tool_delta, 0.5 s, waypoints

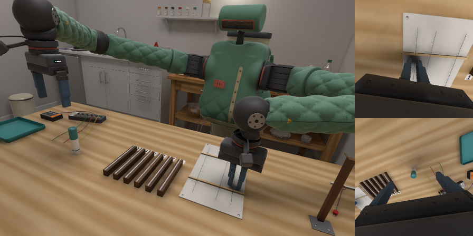R -340 180 511, 0 100 0, -86 0 51, 110. L 188 364 414, 0 100 0, -87 0 50, 14. Camera 382, 3 39 92, 100 -7 0

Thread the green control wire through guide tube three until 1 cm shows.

R500500500500500500500 L498503505500500481500
